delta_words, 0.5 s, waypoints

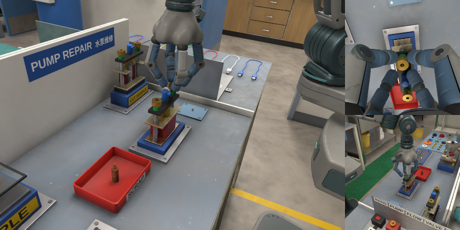R 22 258 561, 0 100 0, 22 0 -98, 28, tips 0 -23 157, 24 0 157, 0 23 157, -23 0 157. Camera 408, 4 54 84, 100 -7 0

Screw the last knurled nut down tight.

R down 3 ccw 63 open 1t500500500i500500500m500501500r500500500
